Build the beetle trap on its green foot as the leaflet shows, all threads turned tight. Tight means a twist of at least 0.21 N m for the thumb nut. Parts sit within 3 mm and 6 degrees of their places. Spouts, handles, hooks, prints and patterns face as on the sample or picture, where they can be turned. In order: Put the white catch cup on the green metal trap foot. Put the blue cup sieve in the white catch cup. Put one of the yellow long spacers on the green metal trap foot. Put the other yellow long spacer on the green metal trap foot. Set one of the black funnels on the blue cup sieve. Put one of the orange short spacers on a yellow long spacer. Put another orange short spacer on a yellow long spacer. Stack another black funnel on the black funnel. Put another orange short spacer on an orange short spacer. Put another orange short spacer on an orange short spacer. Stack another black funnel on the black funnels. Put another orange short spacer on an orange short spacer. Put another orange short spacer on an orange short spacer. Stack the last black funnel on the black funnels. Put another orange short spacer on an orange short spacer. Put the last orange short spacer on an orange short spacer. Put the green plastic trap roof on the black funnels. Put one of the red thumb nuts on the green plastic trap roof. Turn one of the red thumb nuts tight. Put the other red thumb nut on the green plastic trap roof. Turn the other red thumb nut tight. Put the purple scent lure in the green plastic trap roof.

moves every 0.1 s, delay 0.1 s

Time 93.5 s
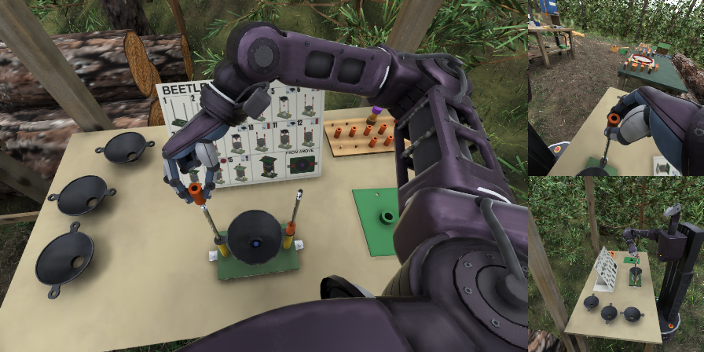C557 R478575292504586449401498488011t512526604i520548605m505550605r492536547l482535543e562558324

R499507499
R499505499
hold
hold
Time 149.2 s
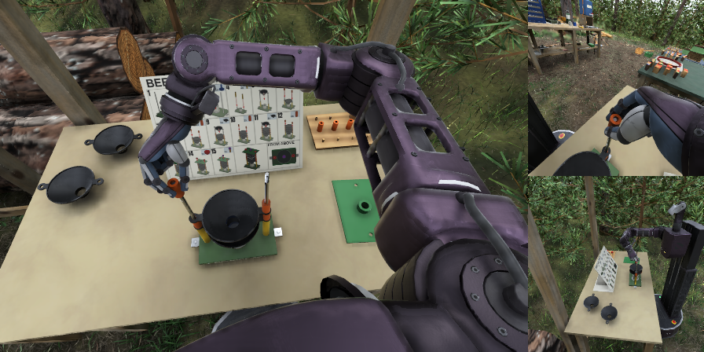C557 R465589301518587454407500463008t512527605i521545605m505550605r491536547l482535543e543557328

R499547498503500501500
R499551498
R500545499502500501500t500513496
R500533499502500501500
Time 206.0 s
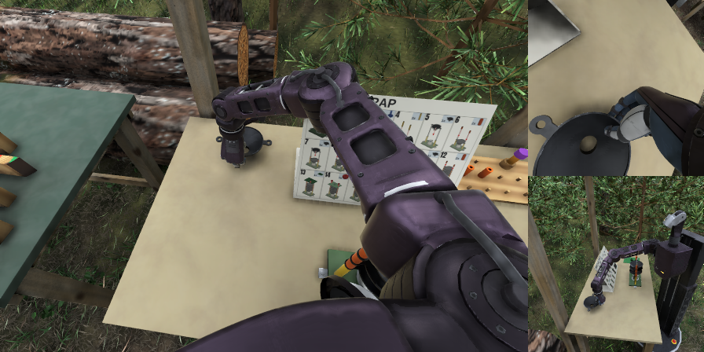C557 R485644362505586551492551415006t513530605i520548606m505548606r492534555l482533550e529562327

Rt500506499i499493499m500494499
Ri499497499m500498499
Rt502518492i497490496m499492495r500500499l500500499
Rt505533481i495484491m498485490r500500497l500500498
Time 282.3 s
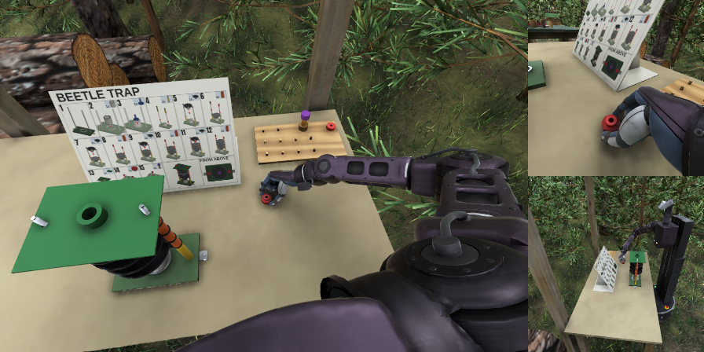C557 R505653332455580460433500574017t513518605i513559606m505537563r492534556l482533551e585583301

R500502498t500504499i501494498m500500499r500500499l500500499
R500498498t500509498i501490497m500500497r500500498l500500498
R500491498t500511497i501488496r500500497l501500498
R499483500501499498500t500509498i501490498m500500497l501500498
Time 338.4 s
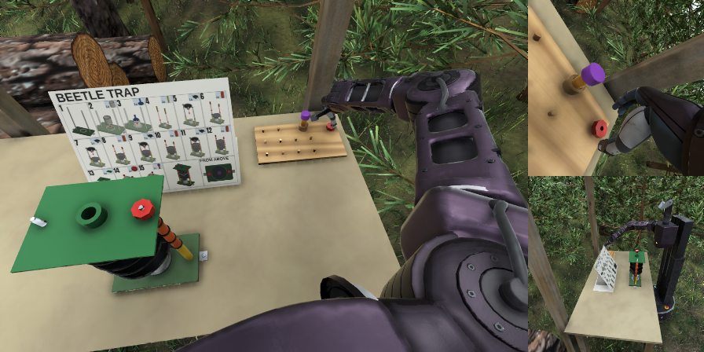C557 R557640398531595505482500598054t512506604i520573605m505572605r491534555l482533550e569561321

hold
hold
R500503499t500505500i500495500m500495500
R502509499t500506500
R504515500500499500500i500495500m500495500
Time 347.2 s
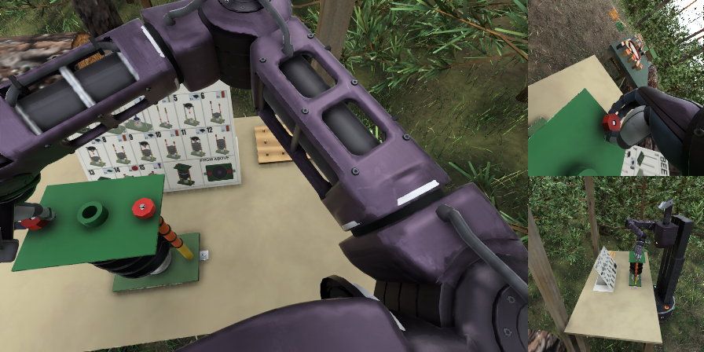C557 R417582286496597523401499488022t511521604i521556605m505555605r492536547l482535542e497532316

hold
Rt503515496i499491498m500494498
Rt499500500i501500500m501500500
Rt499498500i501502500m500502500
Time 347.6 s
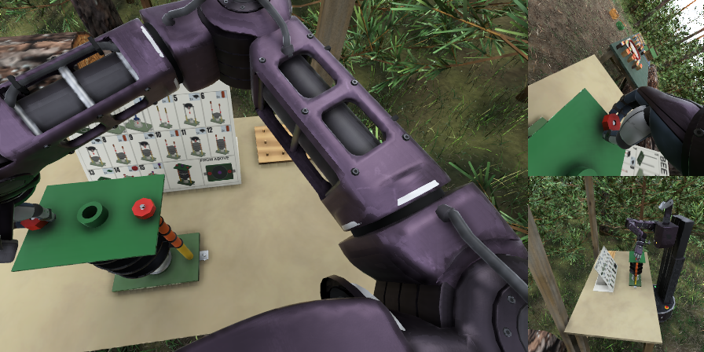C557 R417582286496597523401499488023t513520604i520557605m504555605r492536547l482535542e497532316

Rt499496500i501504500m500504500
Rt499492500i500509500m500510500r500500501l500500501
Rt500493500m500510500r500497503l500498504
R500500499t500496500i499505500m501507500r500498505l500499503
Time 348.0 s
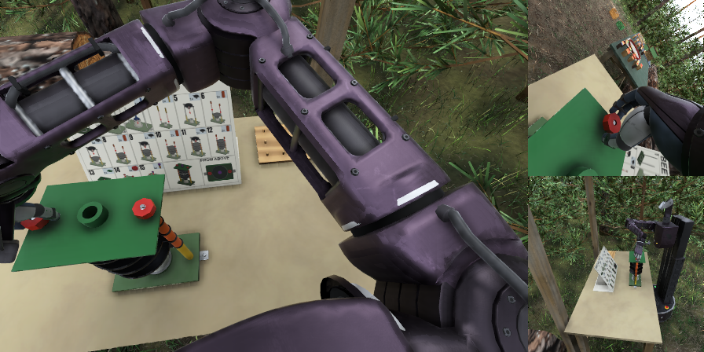C557 R417582286497597523401499488038t512513604i521564605m505563605r492535548l481535543e497532316

Rt501500500r500499503l501498505
Rr500500502l500500503
Rr500501503
R500500499499500500500r500501503l500500501
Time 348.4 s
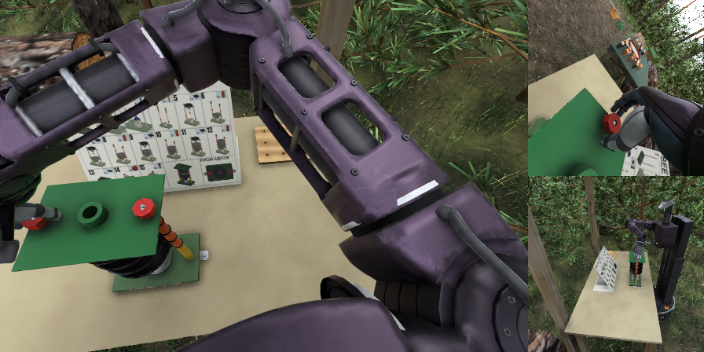C557 R417582286497597523401499488041t512513604i520566605m505566605r492534552l482534548e497532316

R500500500496500500500l500500501
R501500501491500499500r500500502l501499502
R501500501486500498500
R501500501485500498500
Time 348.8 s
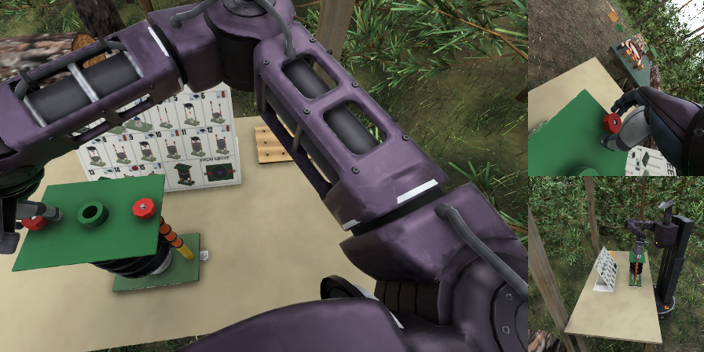C557 R417583286498599512401499488040t512513604i520566605m505566605r492534555l482533550e499535317

R501501501488500498500
R497501500493500498500
R491500498497500499500
R488500493
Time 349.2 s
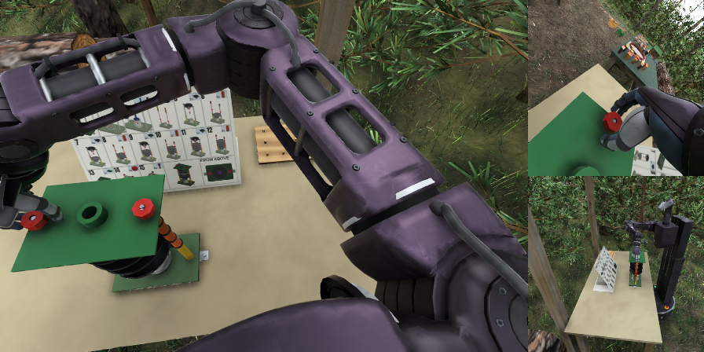C557 R416583286500600500401500488040t512513604i520566605m505566605r492534555l482533550e499538318

R490500488
R490500486
R487500488t503506500
R484500494t503509500
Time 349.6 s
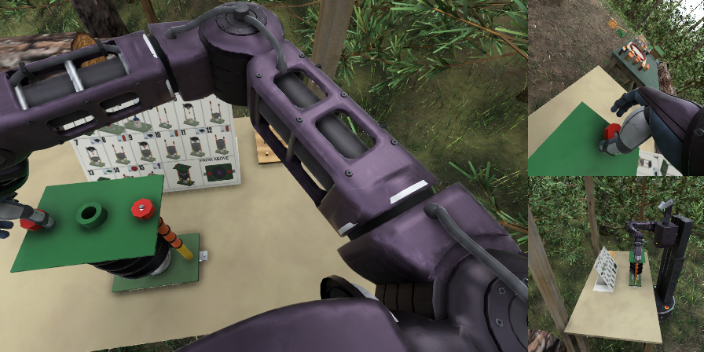C557 R412583282500600500401500488049t512504604i520566605m505566605r492534555l482533550e494538315

R482500501t501513500
R485500509t498514500
R491501515t495513499
R498501519t491509499
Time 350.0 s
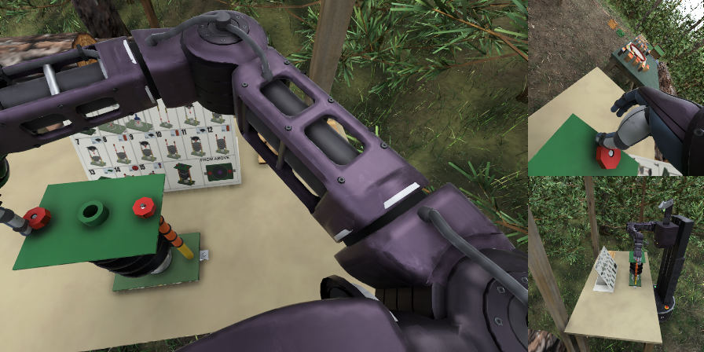C557 R407583284500600500401500488036t520518604i520566605m505566605r492534555l482533550e492539314

R506501518t490503499
R513501513t490496500
R518501505t493492501
R518501497t497488502
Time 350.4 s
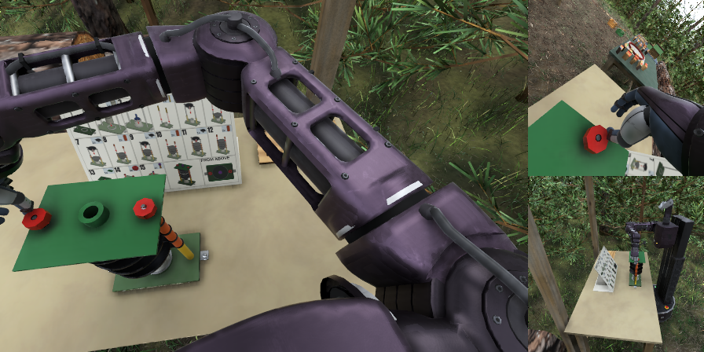C557 R410583288500600500401500488029t508525603i520566605m505566605r492534555l482533550e496540316

R514500490t500487502
R508500485t503488501
R501499481t507491501
R494499483t509496501
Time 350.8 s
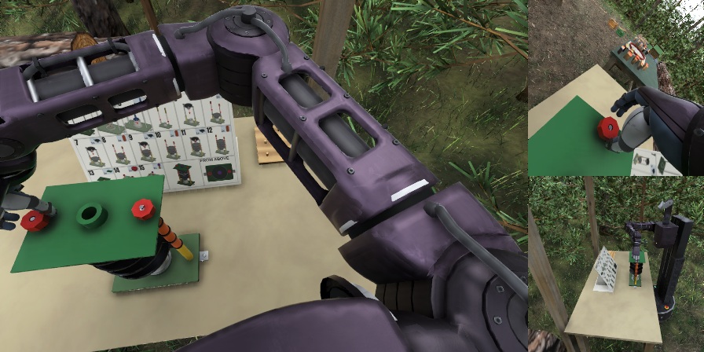C558 R414583284500600500401500488045t504508604i520566605m505566605r492534555l482533550e497539316

R488499486t511501501
R484500493t510506501
R483500500t507511500
R485500508t502514500
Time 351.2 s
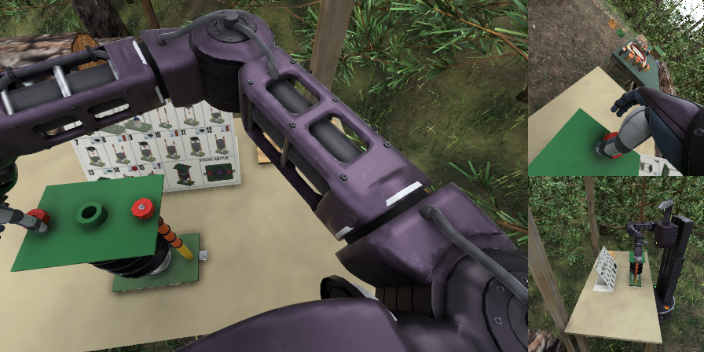C557 R409583282501600500401500488051t519502604i520566605m505566605r492534555l482533550e492539314

R490500514t497515499
R498500518t495513500e504499503
R506501519t492507500
R512501515t490500501
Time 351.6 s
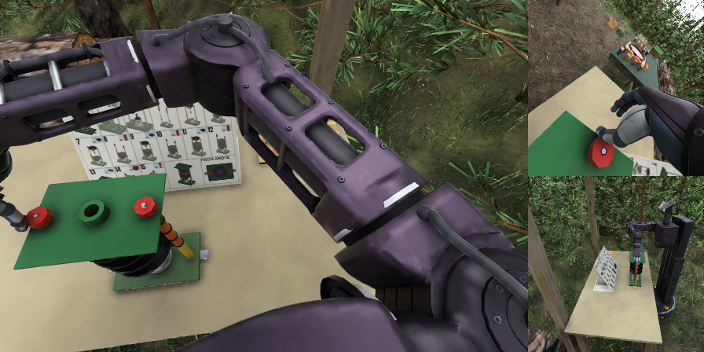C557 R408583287500600500401500489029t524525603i520566605m505566605r492534555l482533550e493539315

R517502509t488492501
R519502500t486485502
R518502492t489478503
R512502484t495474503
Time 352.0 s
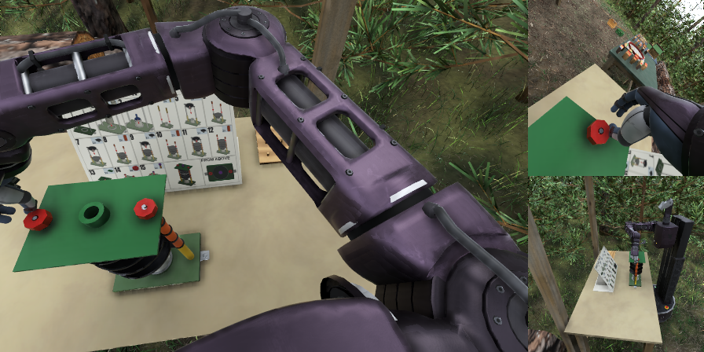C558 R413583287500600500401500488028t505525602i520566605m505566605r492534555l482533550e498539316

R504500481t502479502
R495499482t507487501
R488500487t509495501
R484500495t508501501
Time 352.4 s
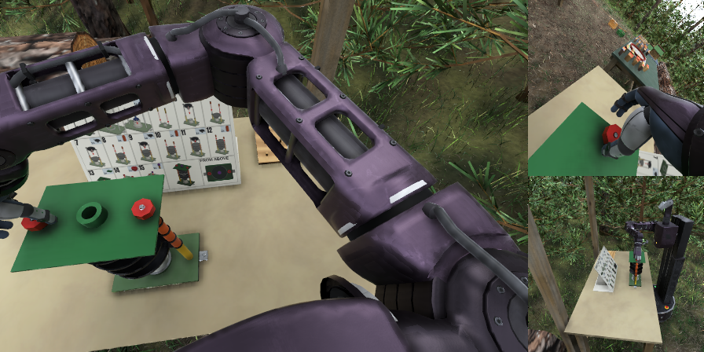C557 R412583282500600500401500488053t507500604i520566605m505566605r492534555l482533550e494539315

R483500502t507507501
R485500508t503512501
R489501514t498515500
R494501515t495518500
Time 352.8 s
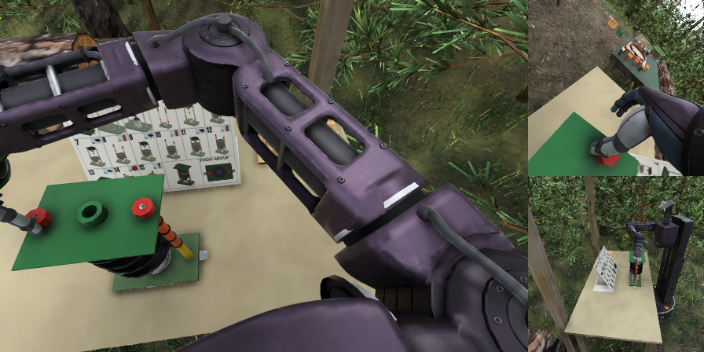C557 R407583284500600500401500488053t526501604i520566605m505566605r492534555l482533550e491540314

R497501513t490517500
Rt487512500
Rt486504500
Rt486499500
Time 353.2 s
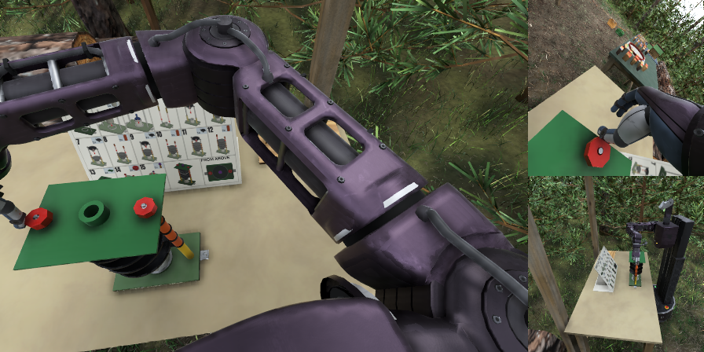C557 R407583286500600500401500489031t519522603i520566605m505566605r492534555l482533550e492540314

Rt486495500
R503501502t489493500
R507501506t493491500
R511500507t498492501
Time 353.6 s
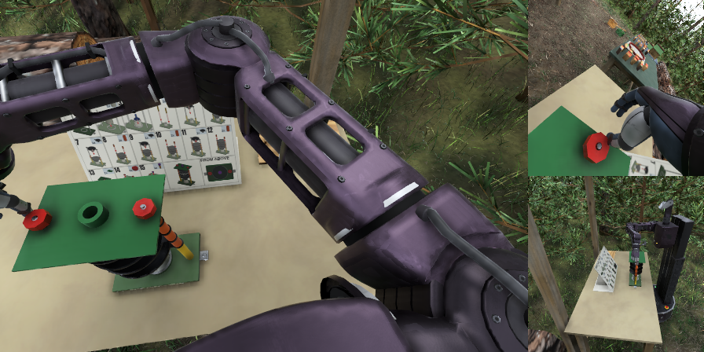C557 R408583287500600500401500488035t505518603i520566605m505566605r492534555l482533550e493540314

R515499504t501493501e512496508
R515499498t505496501e512495507
R513499492t507500501e507495504
R508500487t507501501
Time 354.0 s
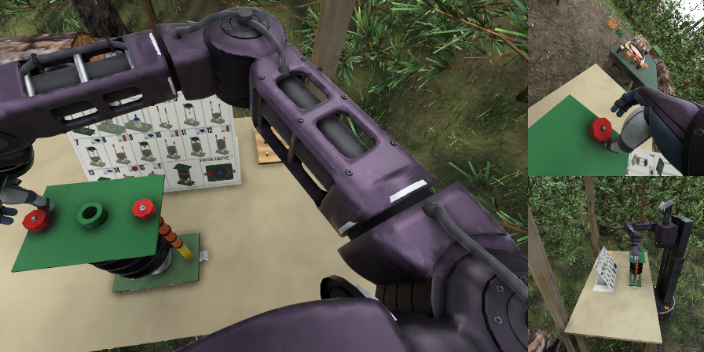C557 R413583287500600500401500488042t507511604i520566605m505566605r492534555l482533550e497539317

R502500483t507502500
R495500483t508503500
R488500485t509506500
R483500491t508509500
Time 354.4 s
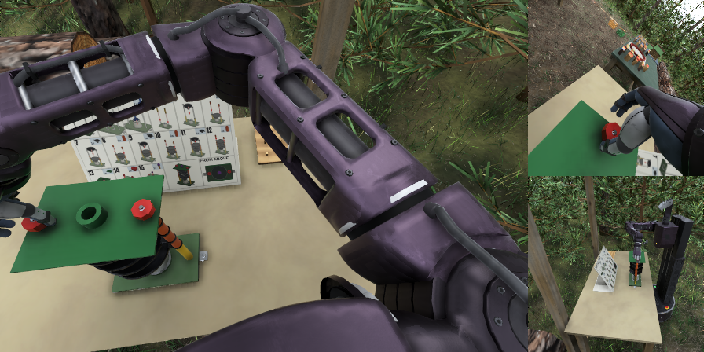C557 R412583282500600500401500488048t513505604i520566605m505566605r492534555l482533550e495539315

R482500499t504512500
R484500507t500513500
R490500514t496511499
R497500517
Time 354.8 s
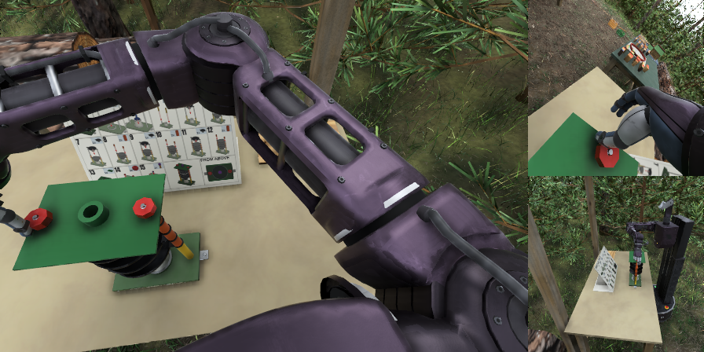C557 R407583284500600500401500488035t522518604i520566605m505566605r492534555l482533550e492540314

R504501517t492502500
R511501514t490496501
R516501508t490491501
R518501500t492486502
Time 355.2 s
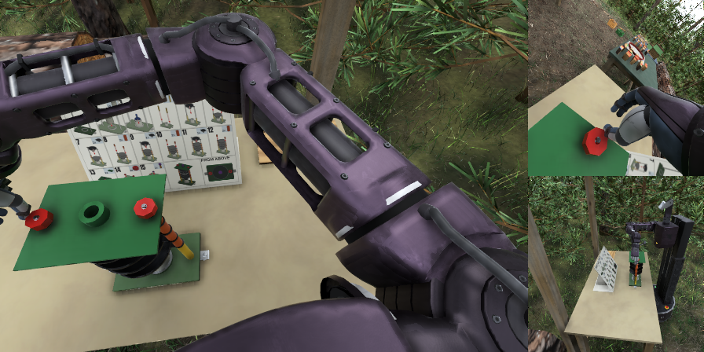C557 R410583288500600500401500488025t512528602i520566605m505566605r492534555l482533550e496540316

R516501492t496482502
R510501485t500483502e505494502
R503500482t504487501
R495499482t507493501
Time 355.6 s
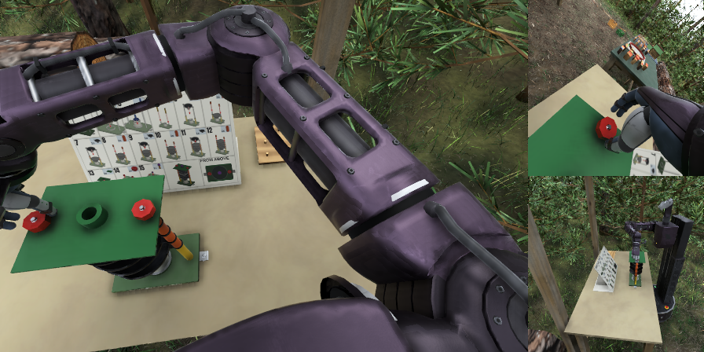C557 R414583284500600500401500488046t505507604i520566605m505566605r492534555l482533550e497538317

R488500486t508499500
R485500493t507504500
R484500500t506510500
R485500504t503513500
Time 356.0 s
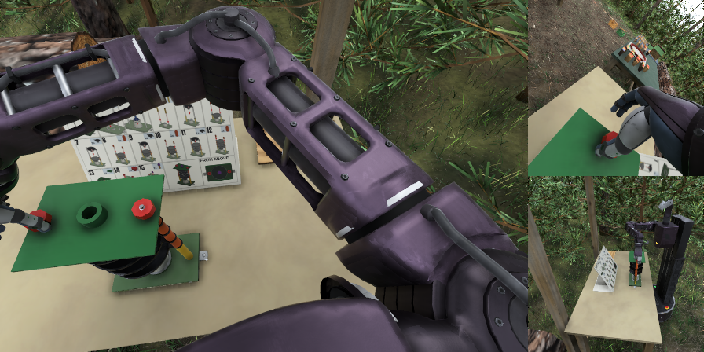C557 R409583282500600500401500488054t517499604i520566605m505566605r492534555l482533550e492539314

R489500505t498516500
Rt495519500
Rt494520500
Rt492522499
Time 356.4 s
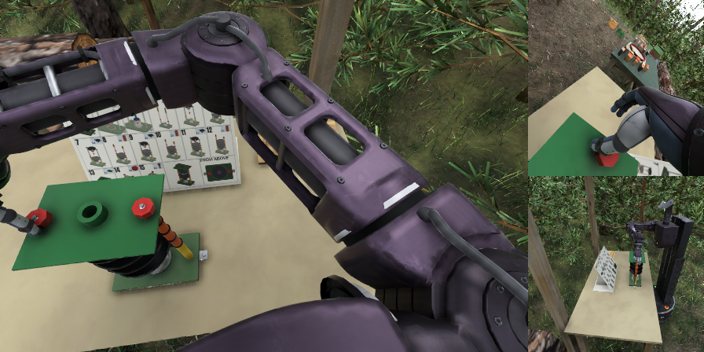C557 R407583282500600500401500489049t523504604i520566605m505566605r492534555l482533550e491539314

R496501503t491520498
R500501500t489512498
R509501491t490504499
R517499484t497493501
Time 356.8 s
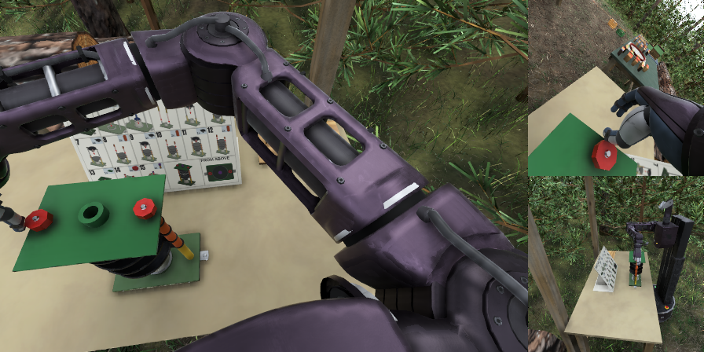C557 R408583281500600500401500488027t511526602i520566605m505566605r492534555l482533550e492539313

R523499491t501488502
R523500505t503486502
R517500517
R510501520499498500500t501497500
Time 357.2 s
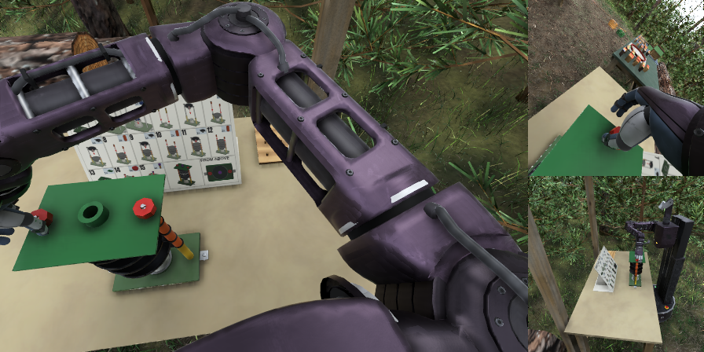C557 R416583282500600500401500488040t512513604i520566605m505566605r492534555l482533550e498538318

R504502513500489500500
R501502505500483500500
R499501500500486500500
hold
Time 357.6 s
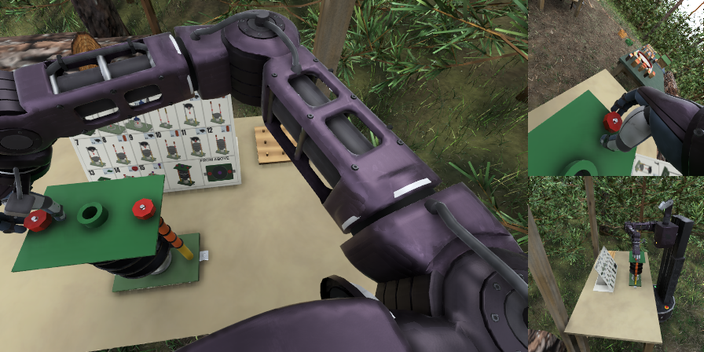C557 R417584286500600500404500472040t513513604i520566605m505566605r492534555l482533550e501542319

hold
hold
Rt500507500i500493500m500493500
Rt500512500i500488500m500488500
Ri500488500m500488500
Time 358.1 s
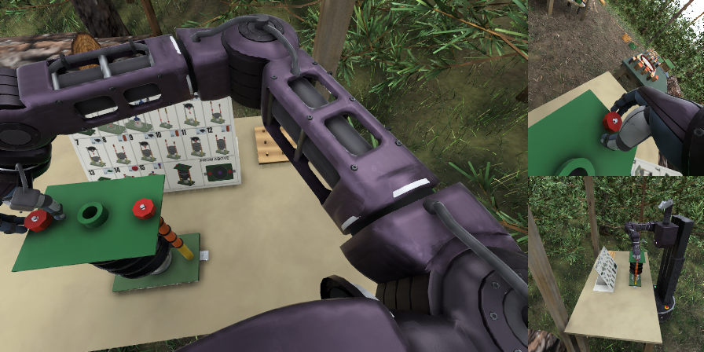C557 R417584286500600500404500471030t513518604i520560606m505560605r492534555l482533550e501542319

Rt500505499i499497499m500498499
Rt502518494i498491497m499493496r500500498l500500498
Rt504534484i497484493m499486492
Rt506540479i498479492m499482491r500500497
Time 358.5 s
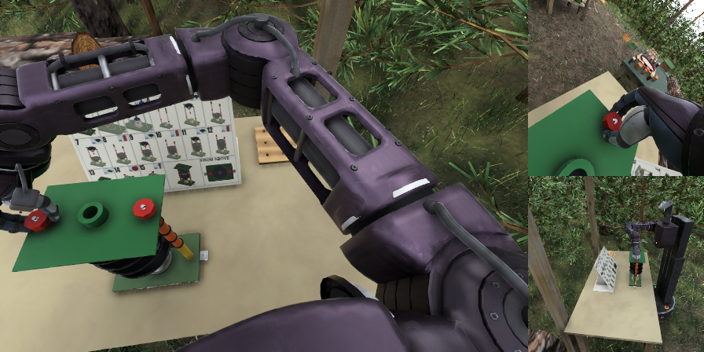C557 R417584286500600500404500471023t513522604i520558605m505557604r492534554l482533549e501542319

Rt505538480i498478492l501500498
Rt506539479i497475491m500480492r500500498
Rm500481492r500500498l501501498
Rt506539478r500500498l500500498
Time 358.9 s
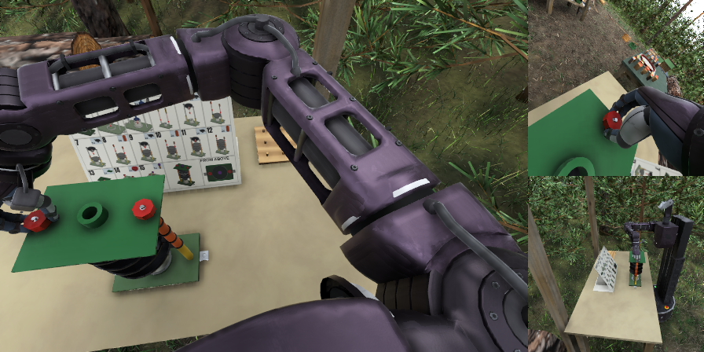C557 R417584286500600500404500471021t512523604i520558605m506556604r492534551l483533546e501542319

hold
R501500498500504500500t506537481i498478492m499484493r500500498l500500498
R500500498500518500500t505535483i498479493r500500498
R500500498500533499500t505533484i497480493m500485494e496480495
R500500498501541499500t506531486i496482494m500486495r499501498l500501499
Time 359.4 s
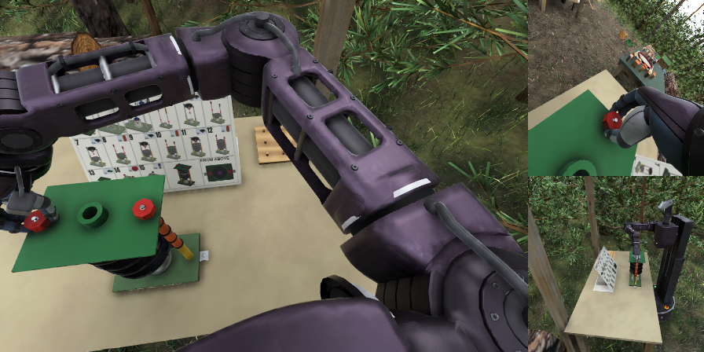C557 R417584286500600499401500486021t510523604i522557605m505556604r492534549l482533544e500538318

R500500499501539500500t507529487i496483494m500487495
R500500499500525501500t507528488i497484494m499487495
Rt507527489i497484495m499488495r500501499l500501499
hold
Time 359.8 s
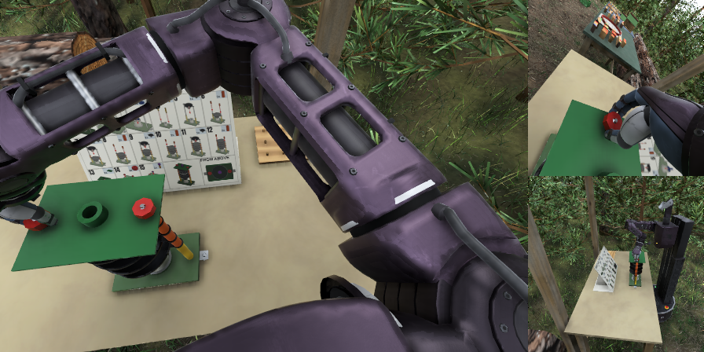C557 R417584286499600500404499529022t511523604i520557605m505556605r491535548l482534543e497534316

R499500499500501500500t506528488r500501499
Rt506530487i497482494m500488495
hold
Rt506533485i497481493m500486494
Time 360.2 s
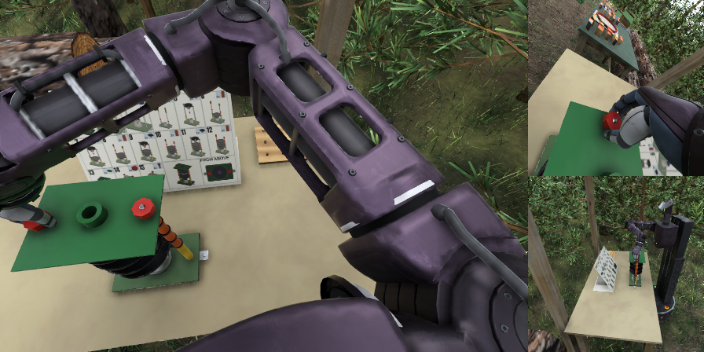C557 R417584286499600500405499530022t512523604i520558605m505556604r492536547l482535543e497534316

R499500499500510499500
R499500499500526499500i498480493e485491488
R499500499500538500500e478477478
R499500499500542500500e476471472
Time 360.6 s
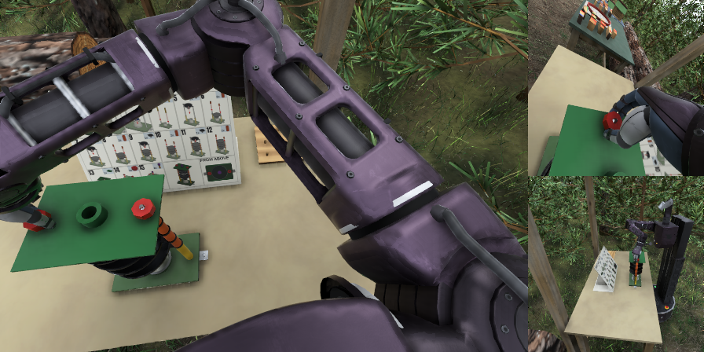C557 R417584286500600500413500550021t512523604i520557605m505556604r492536547l482535543e492530312

R499500499500533500500e480475474
R499500499501517500500
hold
R500500500500501500500t508532486i496482494m500487495
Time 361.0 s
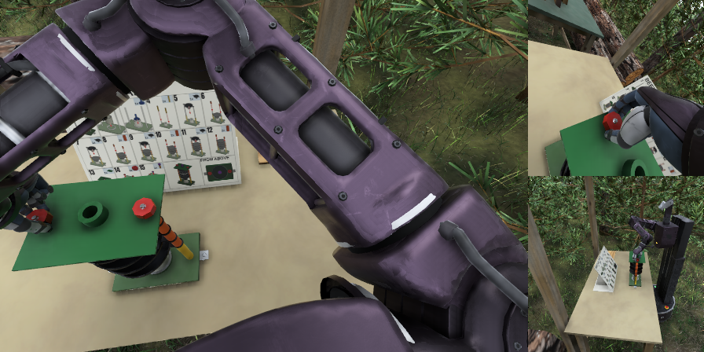C557 R417584286500600500437499578021t510523604i521557605m505556604r492536547l482535543e487524305

hold
hold
Rt505523492i498487496m500491497
Rt501507498i500496499m500497499
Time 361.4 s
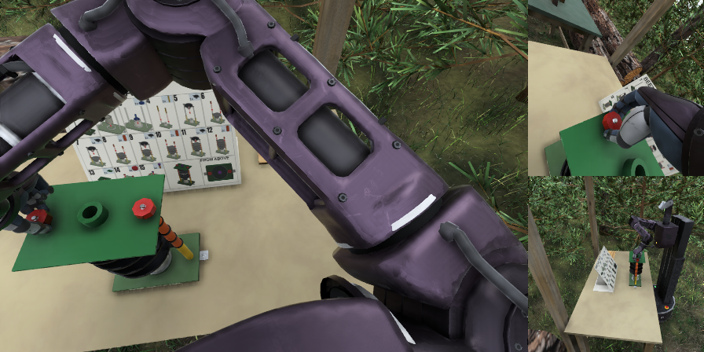C557 R417584286500600500437500578022t512522604i520558605m505556604r492536547l482535543e487524305

Rt499499500i501501500m500501500
Rt499497500i500503500m500503500
Rt499495500i500505500m500506500
Rt500491500i500509500m500511500r500500501l500499501
Rt501493500i500506499m500508500r500498505l500498505
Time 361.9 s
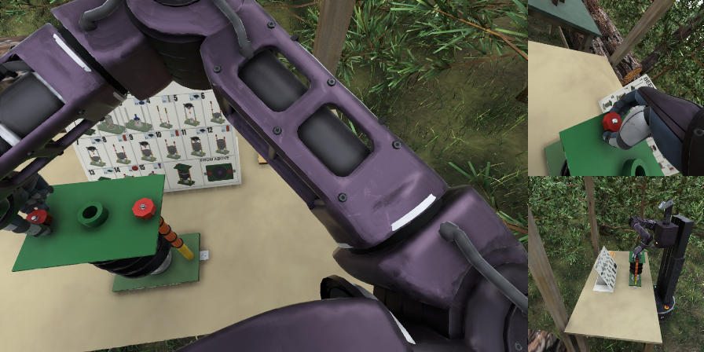C557 R417584286500600500437500578034t511516604i520563606m505562605r492536547l482535543e487524305

Rt501496501i500503500m500504501r500499504l500499504
Rr500499506
Rt501501500l501499502
Rm500499500r500499504l501499503
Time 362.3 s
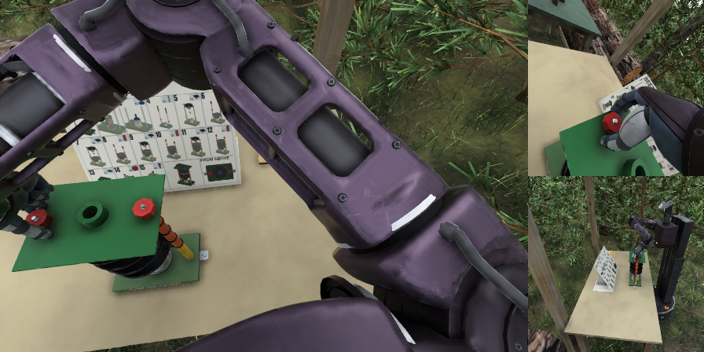C557 R417584286500600500437500578042t512512605i520566606m505566606r492534553l482533547e487524305

Rr500500502
R500500499500497500500
R500500499500486500500r500500501
R500500499500474500500
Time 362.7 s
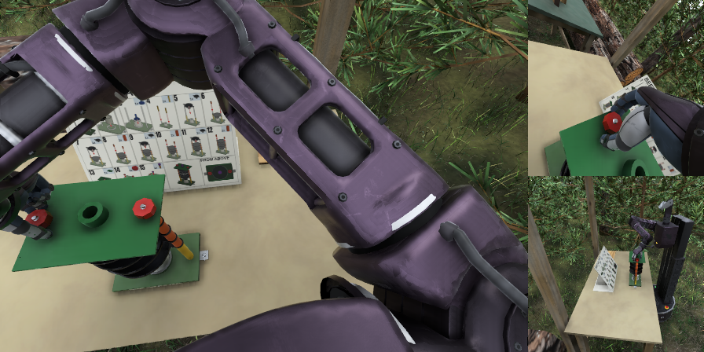C557 R417584286500600500432500573040t513513604i520566606m505566605r492534555l482533549e489524307

R500500500500467500500e519517522
R500499500500463500500e521528525
R500500500500460500500e521530523
R500500500500457500500
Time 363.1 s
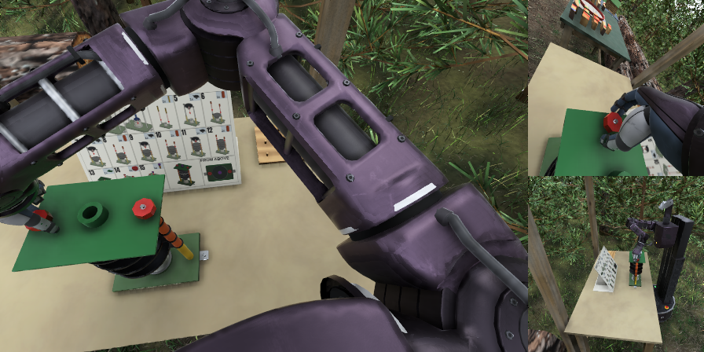C557 R417584285500600500405500532040t513513604i520566606m505566605r492534556l482533550e496533315

R500500500500455500500
R500500499500454500500
R500500500500454500500
R500500499501454501500e496520500
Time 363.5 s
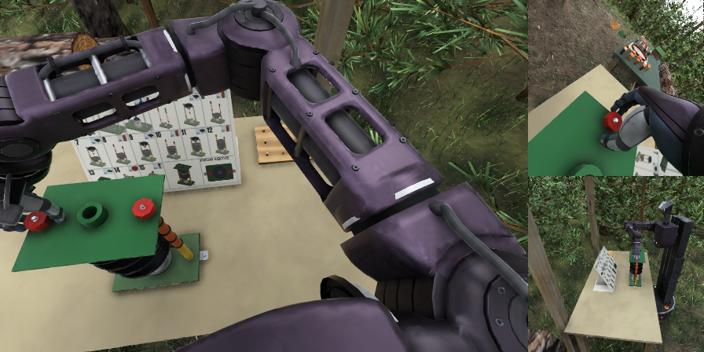C557 R417584286501600499404501471040t513513604i520566606m505565605r492534556l482533550e500540319

R500500499501457501500
R500500498500460500500
R500500499500464500500
R500500499500468500500
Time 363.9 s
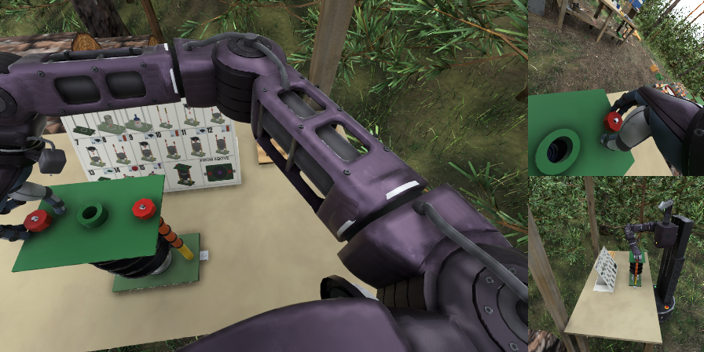C557 R417584286500600499434499425040t513513604i520566606m505565605r492534556l482533550e495548316

R500500499501480500500
hold
hold
Rt500501500i500498500m500499500
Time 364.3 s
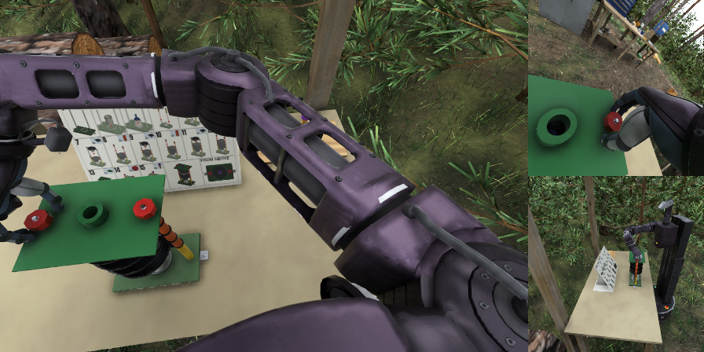C557 R417584286500600500449500414040t513513604i520566606m505565605r492534556l482533550e492549314

Rt500512500i500487500m500488500
hold
Ri499493500m500492500
Rt500499500i499497499m500498499
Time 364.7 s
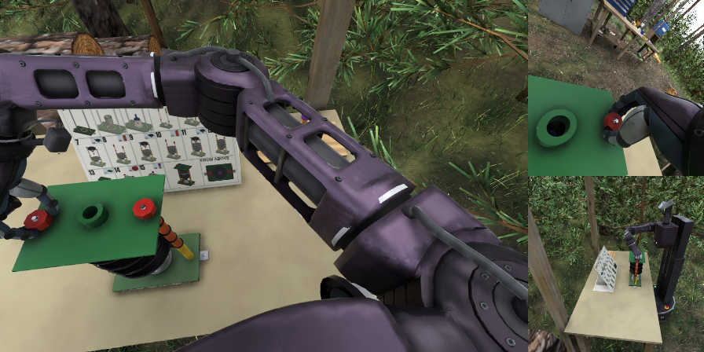C557 R417584286500600500448500414026t513520605i520558606m505558606r492534556l482533550e492549314

Rt501518495i498489497m500490496r500500498l500500499
Rt504533485i497480493m499482492l500500498
Rt506542477i497475490m499477489r500500497l501500498
Rl501501498
Ri495476490m499476488r500500498l501501498
Rt504537481i490482493m499478490r500500498
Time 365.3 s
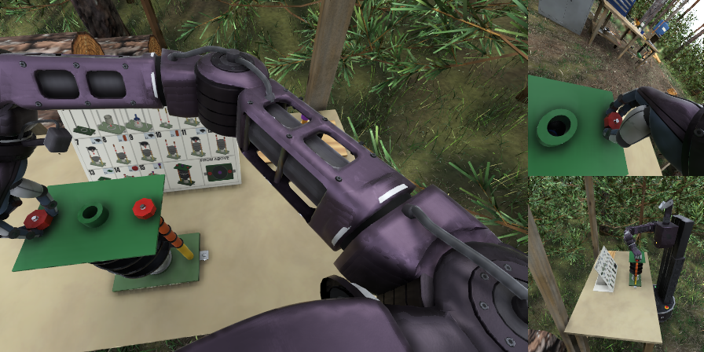C557 R417584286500600500448500414019t513523604i528552605m506558605r492534553l483533547e492549314

Rt504532485i490485494m498481492r500500498l500500498
Rt503526490i493487496m498484494r500500498l500500498
Rt504521492i495489496m499486495r500500498
Rt503518494i496490497m501488496r500500498l500500498
